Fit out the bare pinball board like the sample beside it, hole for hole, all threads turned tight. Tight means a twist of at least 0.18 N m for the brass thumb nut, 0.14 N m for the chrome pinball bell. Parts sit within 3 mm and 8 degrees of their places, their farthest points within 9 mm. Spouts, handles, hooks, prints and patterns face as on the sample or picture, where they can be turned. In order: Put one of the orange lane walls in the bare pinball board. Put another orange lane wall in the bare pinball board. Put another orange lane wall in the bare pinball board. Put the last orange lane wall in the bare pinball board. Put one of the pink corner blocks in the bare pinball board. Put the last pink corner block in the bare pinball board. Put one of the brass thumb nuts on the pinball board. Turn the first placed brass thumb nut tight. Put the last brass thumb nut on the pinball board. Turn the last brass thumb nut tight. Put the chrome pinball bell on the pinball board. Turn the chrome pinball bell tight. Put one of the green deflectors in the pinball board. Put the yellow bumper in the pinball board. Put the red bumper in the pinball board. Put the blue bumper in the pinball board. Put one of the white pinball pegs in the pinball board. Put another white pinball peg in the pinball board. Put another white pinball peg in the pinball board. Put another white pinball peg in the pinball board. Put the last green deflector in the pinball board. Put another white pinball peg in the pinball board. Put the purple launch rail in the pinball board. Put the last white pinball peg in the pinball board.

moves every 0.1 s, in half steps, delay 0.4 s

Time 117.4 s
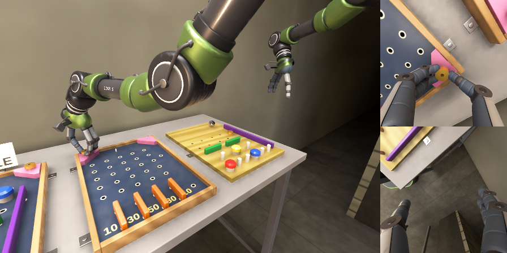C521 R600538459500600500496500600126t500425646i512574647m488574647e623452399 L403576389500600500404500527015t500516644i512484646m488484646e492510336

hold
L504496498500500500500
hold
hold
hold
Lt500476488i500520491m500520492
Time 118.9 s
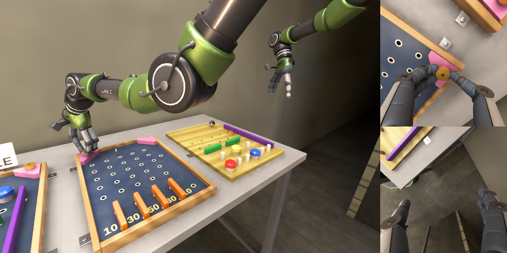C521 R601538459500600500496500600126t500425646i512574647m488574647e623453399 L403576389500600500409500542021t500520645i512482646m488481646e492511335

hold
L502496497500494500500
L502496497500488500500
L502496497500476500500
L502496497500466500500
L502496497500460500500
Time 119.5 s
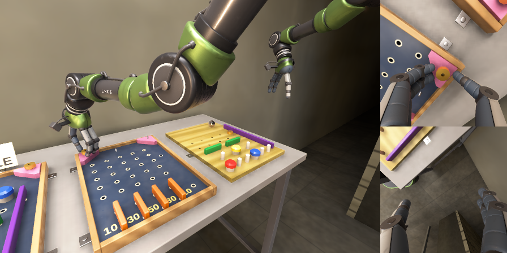C521 R601538459500600500496500600126t500425646i512574647m488574647e623453399 L403576389500600500409500542034t500526645i512475646m488475646e492511335

L501496498499458502500
L503496500499458502500
L503496500499458502500
L502494497500458500500
L502494497500458500500
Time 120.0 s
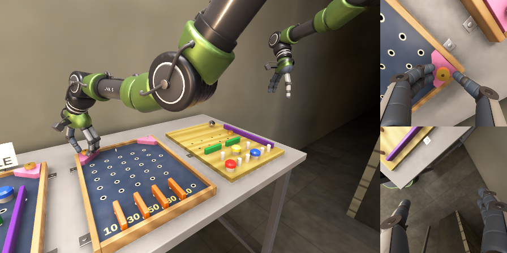C521 R601538459500600500496500600126t500425646i512574647m488574647e623453399 L403576389500600500403500524034t500526645i512475646m488475646e492510336

L502496497500458500500
L502496497500458500500
L501494498500458500500
L502496497500458500500
L504496498500458500500
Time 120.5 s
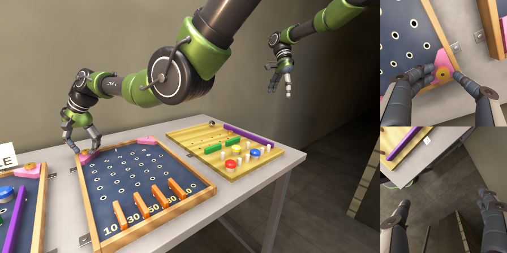C521 R601538459500600500496500600126t500425646i512574647m488574647e623453399 L403575389500600500400500492034t500526645i512475646m488475646e491508339

L504496498500460500500
L504494498500464500500
L502496497500472500500
L502496497500482500500
hold
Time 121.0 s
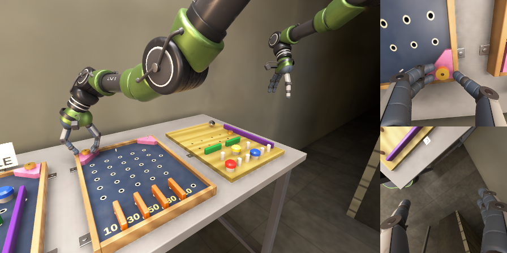C521 R601538459500600500496500600126t500425646i512574647m488574647e623453399 L403575388500600500407500463034t500526645i512475646m488475646e488504344

hold
hold
hold
L502500497t500498500i500502500m500502500
L502504497t500496500i500505500m500504500
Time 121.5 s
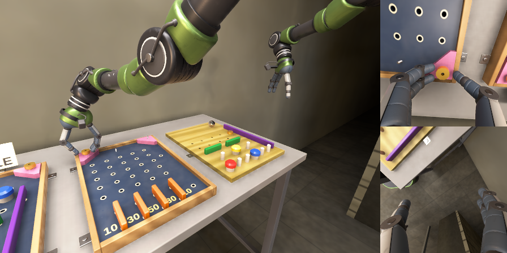C521 R601538459500600500496500600126t500425646i512574647m488574647e623452399 L403575388500600500418500443034t500526645i512475646m488475646e485500346

hold
Lt500496500i500505500m500504500
Lt500496500i500505500m500504500
Lt500496500i500505500m500504500
Lt500496500i500505500m500504500
Lt500496500i500499500m500504500
Lt500501500m500501500
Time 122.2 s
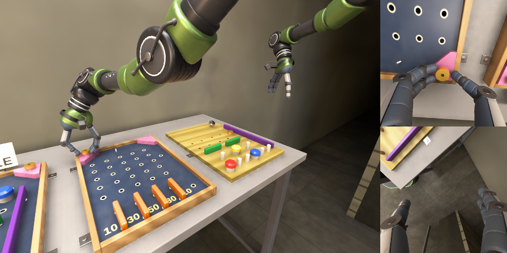C521 R601538459500600500496500600126t500425646i512574647m488574647e623452399 L403576388500600500418500443026t500523645i512480646m488479646e485500346

Lt500490496i500509496m500508497
Lt500481491i500518493m500515494
L503496500500502500500t500486495i500513496m500511496
L503496500500514500500t500485494i500513496m500512496
L503494500500528500500t500483493i500515495m500514495
L502496497499538502500t500479490i500517493m500516493
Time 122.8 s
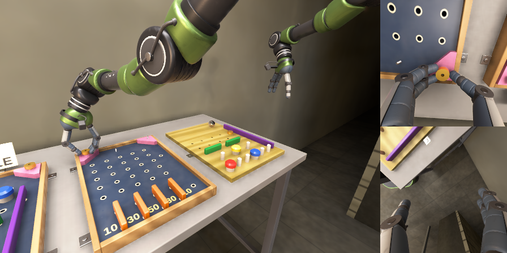C521 R601538459500600500496500600126t500425646i512574647m488574647e623452399 L403576388500600500418500443020t500519645i512481647m488482647e485500346

L502496497499542502500
L501496498502544501500t500477489i500519492m500518493
L503496500502542501500t500475487i500521491m500520491
L504496498502534501500t500473486i500522490m500521491
L504496498500524500500
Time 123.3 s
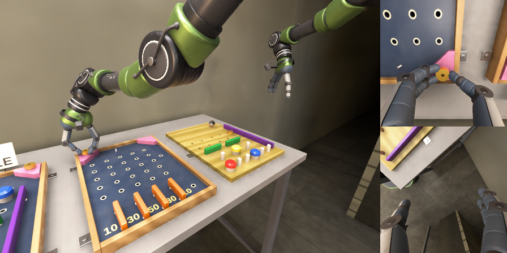C521 R600538459500600500496500600126t500425646i512574647m488574647e623452399 L403576388500600500411500454015t500517644i512485646m488484646e487502345

L502496497500518500500
L504494498500516500500
L504494498499514502500
L504496498499514502500
L504496498502514501500
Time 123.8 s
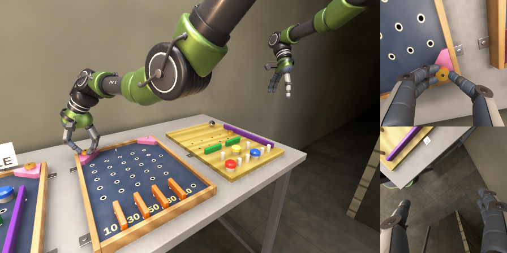C521 R600538459500600500496500600126t500425646i512574647m488574647e623452399 L403576389500600500402500479014t500516644i512485646m488485646e490507341

L502494497502516501500
L502494497500516500500
L502496497500516500500
L504496498500516500500
L502496497500500500500
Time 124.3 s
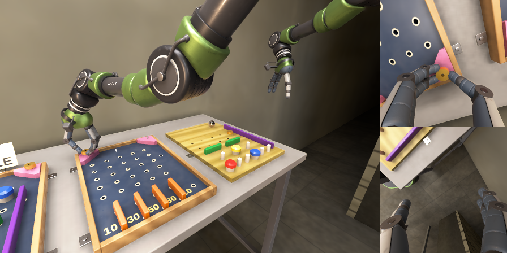C521 R600538459500600500496500600126t500425646i512574647m488574647e623452399 L403576389500600500400500491014t500516644i512485646m488485646e491508340

hold
hold
hold
hold
Lt500475487m500520491
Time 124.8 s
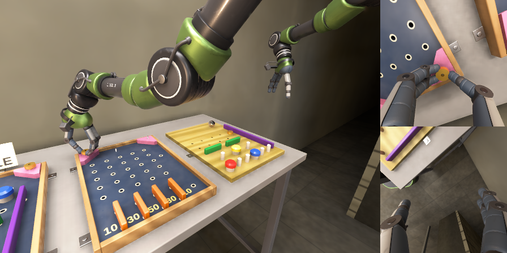C521 R601538459500600500496500600126t500425646i512574647m488574647e623452399 L403576389500600500400500500014t500516644i512485646m488485646e491509339

Lt500487495i500511496m500510496
L502494497t500501500i500500501m500500501
Lt500502500i500498500m500498500
L502494497t500503500i500498500m500497500
Lt500503500i500497499m500497499
Lt500506501i500493500m500494500
Li500493500m500493500
Lm500493500
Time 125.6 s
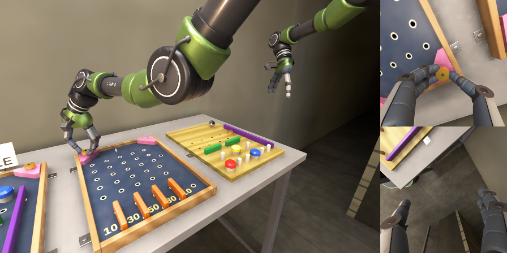C521 R601538459500600500496500600126t500425646i512574647m488574647e623452399 L403576389500600500400500497018t500518644i512483647m488483647e491508339

Lt500503500i500497500m500496500
L503490500t500502500m500499500
L503482500
L506466499
L512454501500502500500
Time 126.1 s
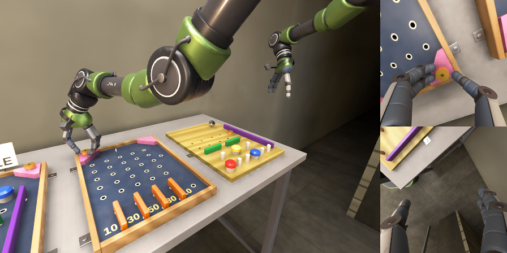C521 R601538459500600500496500600126t500425646i512574647m488574647e623453399 L403575388500600500400500497032t500524645i512476647m488476646e491508339

L531456508500506500500
L554470517500510500500
L582486526500516500500
L605494535500520500500
L619498540500524500500
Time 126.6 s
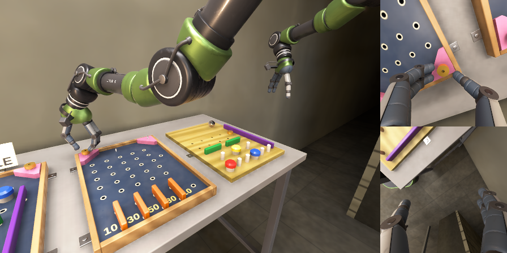C521 R601538459500600500496500600126t500425646i512574647m488574647e623453399 L403571389500600500400500498035t500526645i512475647m488474646e492509339

L624498543500526500500
L624498543500526500500
L624498543501524498500
L622498542501524498500
L625498542501526498500
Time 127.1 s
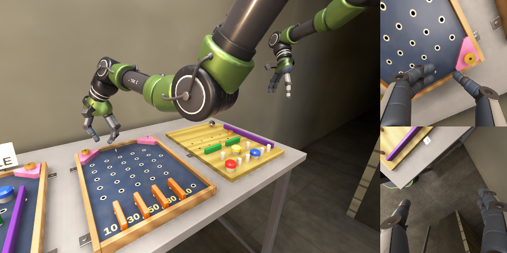C521 R601538459500600500496500600126t500425646i512574647m488574647e623453399 L421567395500600500401500510035t500526645i512475647m488474646e504517336

L624500543500526500500
L625500542500526500500
L624498543500524500500
L624498543501524498500
L624498543501524498500
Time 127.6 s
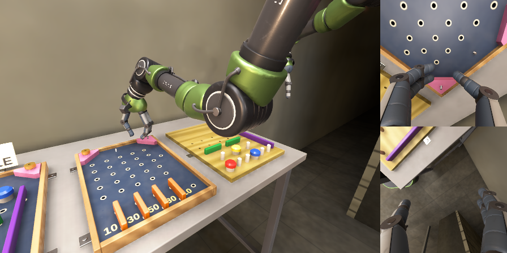C521 R601538459500600500496500600126t500425646i512574647m488574647e623453399 L448567406499600500404500529035t500526645i512475647m488474646e518523332

L624498543501526498500
L623498541501526498500
L625498542500524500500
L624498543500524500500
L624498543500524500500
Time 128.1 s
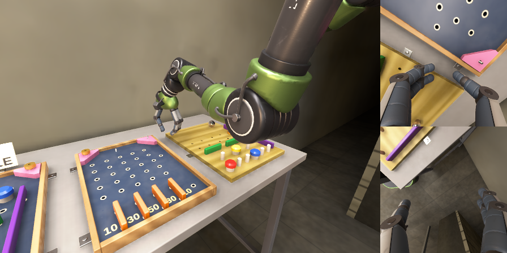C521 R601538459500600500496500600126t500425646i512574647m488574647e623453398 L476567416499600500412499547035t500526645i512475647m488474646e528525330

L624498543501526498500
L624498543500526497500
L622500542500526497500
L622500542501524498500
L616502540501524498500
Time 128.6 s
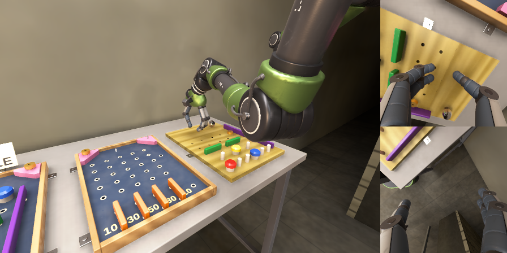C521 R601538459500600500496500600126t500425646i512574647m488574647e623453398 L503567426499600500423499563035t500526645i512475647m488474646e534525331

L608506537501522498500
L585520528500518500500
L559536517500512500500
L531540508
L513532502
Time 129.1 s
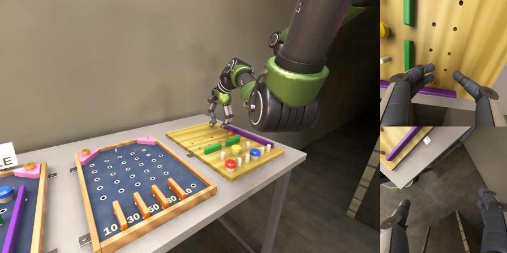C521 R601538459500600500496500600126t500425646i512574647m488574647e623453399 L530568436499600500436500577035t500526645i512475647m488474646e540524337

L503518500
hold
hold
L500498497
hold
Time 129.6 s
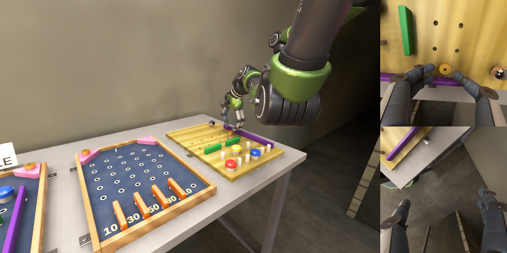C521 R601538459500600500496500600126t500425646i512574647m488574647e623452399 L543575441499600500443500582035t500526645i512475647m488474646e543522340

hold
hold
hold
L498498499
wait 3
L499504502
L498512503
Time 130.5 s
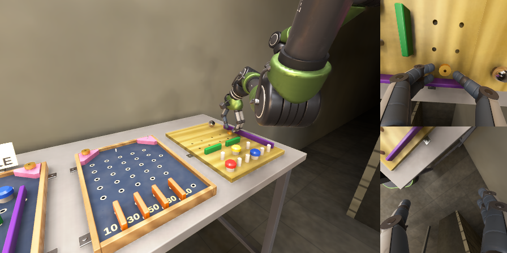C521 R601538459500600500496500600126t500425646i512574647m488574647e623452399 L542575441500600500443500582035t500526645i512475647m488474646e543522340

L497518505
L499520502
L500516500
L501510498
hold
hold
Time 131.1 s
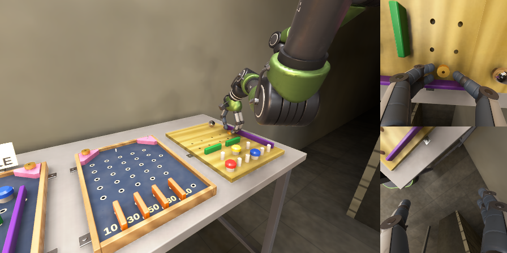C521 R601538459500600500496500600126t500425646i512574647m488574647e623452399 L542577442500600500443500582035t500526645i512475647m488474646e543522341

hold
L501500498501498498500t500497500i500504500m500503500
L502502497t500489500i500512500m500511500
L502502497
Lt500489500i500511500m500511500
Lt500501500i500500499m500504500
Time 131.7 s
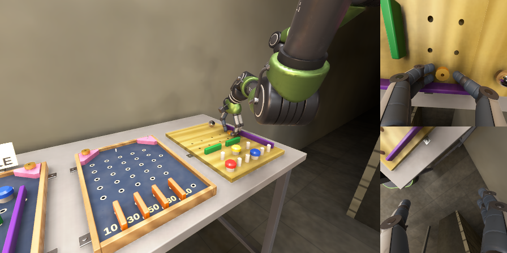C521 R601538459500600500496500600126t500425646i512574647m488574647e623452399 L542580442500600500443500582035t500526645i512475647m488474646e543522341

Lt500497498i500504498m500501499
Lt500492496i500507497m500504498
Lt500487495i500509497m500506497
L501492498t500489496
L500480497m500507497
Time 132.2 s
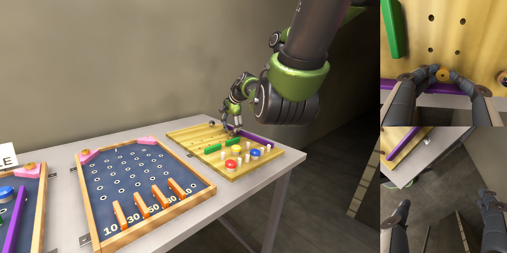C521 R601538459500600500496500600126t500425646i512574647m488574647e623452399 L542580442500600500443500582018t500518646i512483648m488483647e543522341

L493458495500498500500t500491497i500509497
L483440493500494500500
L458436490500484500500
L433446484500472500500
L407466479498462499500
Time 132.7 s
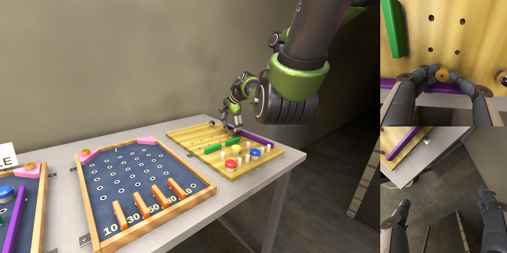C521 R601538459500600500496500600126t500425646i512574647m488574647e623452399 L542579442500600500443500582017t500517644i512483647m488483646e543522341

L395482475498458499500
L388494472497454500500
L388498472499454502500
L386498474499454502500
L386498474500454500500
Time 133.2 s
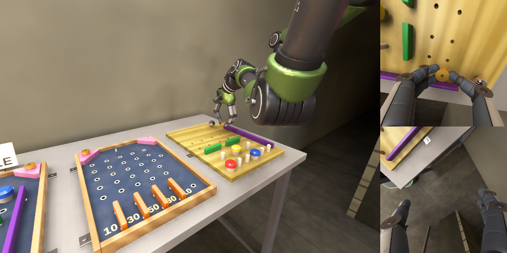C521 R601538459500600500496500600126t500425646i512574647m488574647e623452399 L534569440501600501434500575017t500517645i512483647m488483646e540522340

L386498474500454500500
L388498472500454500500
L388496475500454500500
L386496474500454500500
L388498472500454500500
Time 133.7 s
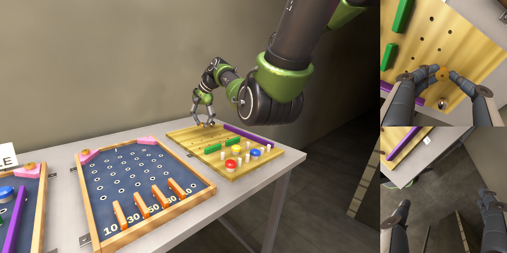C521 R601538459500600500496500600126t500425646i512574647m488574647e623452399 L509568434501600500412501547017t500517645i512483647m488483646e534522341

L388498472500454500500
L389498473497454500500
L389496473499454502500
L395496475500456500500
L407498476500462500500
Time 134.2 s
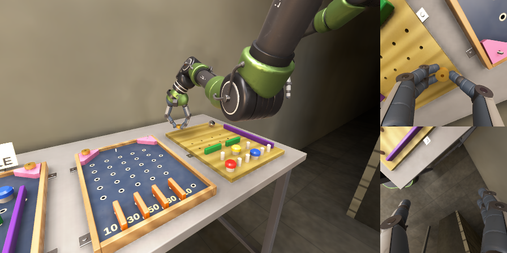C521 R601538459500600500496500600126t500425646i512574647m488574647e623452399 L480568428502600501400502510017t500517645i512483647m488483646e525519344

L431504483500472500500
L458510487500482500500
L480516493500490500500
L493518495
L501514498
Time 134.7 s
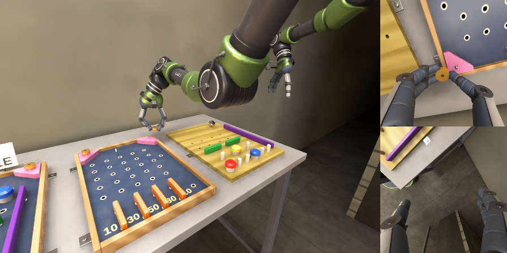C521 R601538459500600500496500600126t500425646i512574647m488574647e623452399 L458568423503600501402503478017t500517645i512483647m488483646e514514350

L504506498500500503500
hold
L502496497
hold
hold
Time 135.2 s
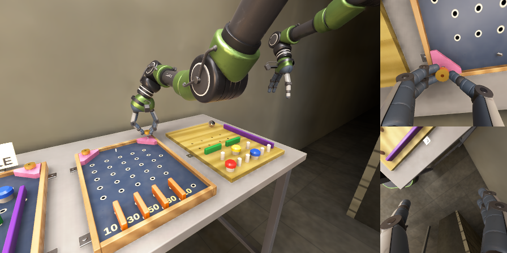C521 R601538459500600500496500600126t500425646i512574647m488574647e623452399 L450572421503600501406503467017t500517645i512483647m488483646e510511352

hold
hold
L504496498
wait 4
L501502498
L501506498
L501508498
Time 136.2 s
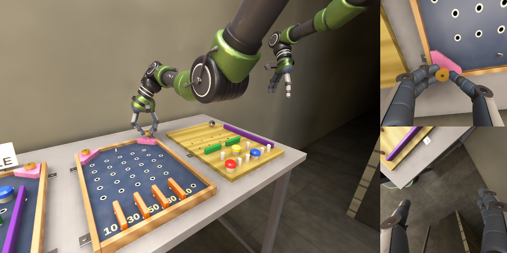C521 R601538459500600500496500600126t500425646i512574647m488574647e623452399 L450572421502600501406503467017t500517645i512483647m488483646e511512352

L504508498
L504508498
L504508498
L501508498
L501506498
hold
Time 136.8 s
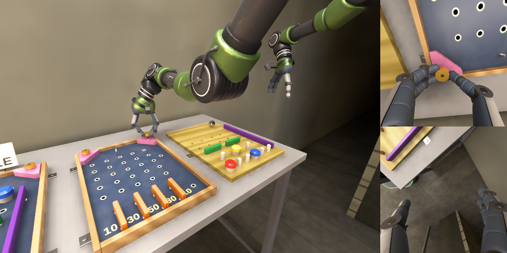C521 R601538459500600500496500600126t500425646i512574647m488574647e623452399 L450573421502600501406503467017t500517645i512483647m488483646e511511352

hold
L501498498
hold
hold
hold
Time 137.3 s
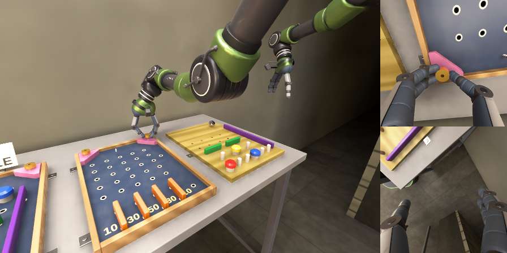C521 R601538459500600500496500600126t500425646i512574647m488574647e623452399 L450575421502600501406503467017t500517645i512484646m488483646e510511352

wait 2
Lt500495499i500505499m500504499
L504498498t500499500i500501500m500501500
Lt500501500i500499500m500499500
Lt500503500i500497500m500497500
Lt500504500i500496500m500496500
Lt500506500i500492500m500493500
Lm500495500
L501496498t500504500
hold
Lm500499500
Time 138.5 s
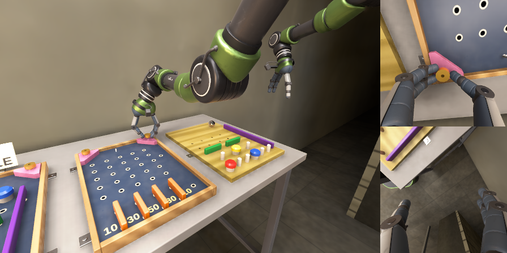C521 R601538459500600500496500600126t500425646i512574647m488574647e623453399 L450575421502600501406503467022t500520645i512481647m488481646e511511352

L506496499
L513494502498498503500
L520492514
L523494533499498504500
L529496542
L542498537
